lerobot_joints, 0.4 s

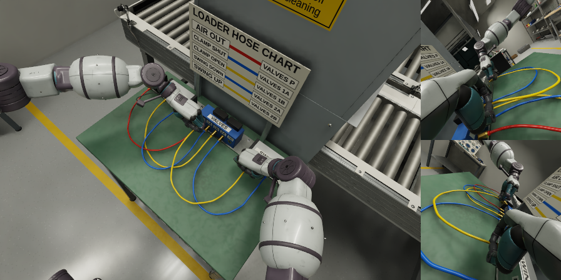R joints 97 43 -79 68 118 -61 -75, 855 -223 912, 13 10 -99, 8 99 11, 0, tips 24 50 133, 28 65 134, 9 56 79. L joints 97 34 -82 72 131 -46 -71, 848 15 947, 11 -39 -92, -11 91 -40, 0, tips 24 -50 133, 28 -64 134, 9 -56 79. Torso joints 470. Base. Camera 461 -324 1746, 42 29 -86, 65 -76 6
{"right_j1.pos": 97.0, "right_j2.pos": 42.8, "right_j3.pos": -79.0, "right_j4.pos": 67.8, "right_j5.pos": 118.1, "right_j6.pos": -61.2, "right_j7.pos": -75.3, "right_grip.pos": 0, "right_thumb_x.pos": 23.5, "right_thumb_y.pos": 50.5, "right_thumb_z.pos": 132.6, "right_index_x.pos": 28.0, "right_index_y.pos": 64.5, "right_index_z.pos": 134.3, "right_middle_x.pos": 8.9, "right_middle_y.pos": 55.5, "right_middle_z.pos": 78.6, "left_j1.pos": 97.3, "left_j2.pos": 34.2, "left_j3.pos": -82.0, "left_j4.pos": 72.5, "left_j5.pos": 131.0, "left_j6.pos": -45.8, "left_j7.pos": -71.3, "left_grip.pos": 0, "left_thumb_x.pos": 24.3, "left_thumb_y.pos": -49.8, "left_thumb_z.pos": 132.7, "left_index_x.pos": 28.1, "left_index_y.pos": -63.8, "left_index_z.pos": 134.1, "left_middle_x.pos": 8.7, "left_middle_y.pos": -56.2, "left_middle_z.pos": 78.8, "t1.pos": 469.7, "forward.pos": 0.0, "left.pos": 0.0, "turn_left.pos": 0.0}

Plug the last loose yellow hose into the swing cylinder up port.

{"right_j1.pos": 95.9, "right_j2.pos": 41.4, "right_j3.pos": -78.6, "right_j4.pos": 65.4, "right_j5.pos": 117.5, "right_j6.pos": -60.7, "right_j7.pos": -76.8, "right_grip.pos": 0, "right_thumb_x.pos": 26.0, "right_thumb_y.pos": 62.4, "right_thumb_z.pos": 126.1, "right_index_x.pos": 30.5, "right_index_y.pos": 53.1, "right_index_z.pos": 127.8, "right_middle_x.pos": 8.9, "right_middle_y.pos": 56.0, "right_middle_z.pos": 78.1, "left_j1.pos": 95.9, "left_j2.pos": 32.8, "left_j3.pos": -81.2, "left_j4.pos": 69.9, "left_j5.pos": 130.5, "left_j6.pos": -46.0, "left_j7.pos": -72.9, "left_grip.pos": 0, "left_thumb_x.pos": 26.8, "left_thumb_y.pos": -64.8, "left_thumb_z.pos": 124.7, "left_index_x.pos": 30.6, "left_index_y.pos": -51.3, "left_index_z.pos": 127.0, "left_middle_x.pos": 8.7, "left_middle_y.pos": -56.3, "left_middle_z.pos": 78.8, "t1.pos": 469.9, "forward.pos": 0.0, "left.pos": 0.0, "turn_left.pos": 0.0}
